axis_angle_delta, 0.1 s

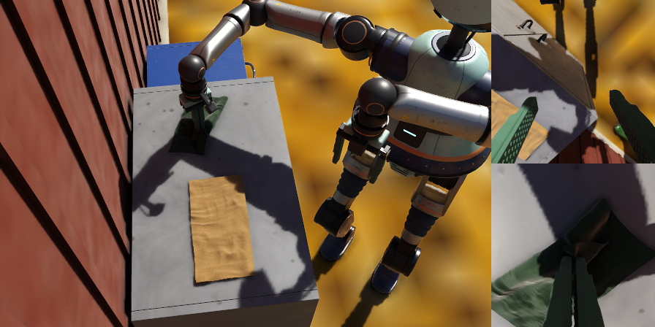R 376 -521 45, -1 0 -100, 92 -40 -1, 2. L 409 -41 273, 0 0 -100, 0 100 0, 80. Camera 1048 127 1178, -46 -33 -82, -58 81 0

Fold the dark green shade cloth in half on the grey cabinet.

right position: 0.9 -0.2 0.0; rotation: 0.00 0.00 -1.00 8.5; gripper: 0.0
left position: 0.0 0.0 0.0
